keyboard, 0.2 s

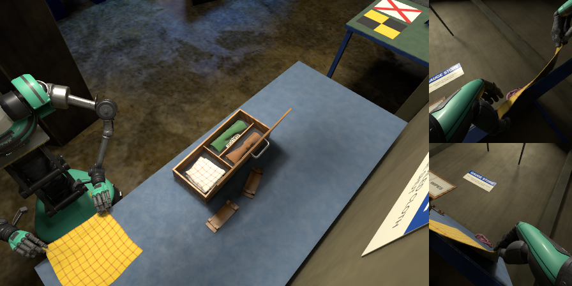R -680 1194 292, 80 49 -36, 45 -87 -20, 0, tips 12 46 123, 21 48 125, 2 53 127, -11 43 120, -28 49 109. L -496 1251 470, 38 47 -80, -20 89 42, 45, tips 15 -17 124, 22 -77 125, 4 -77 125, -13 -77 121, -27 -80 109. Base. Camera 2069, 2 82 57, 100 -2 0

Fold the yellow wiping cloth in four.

L> r9 s1 x1
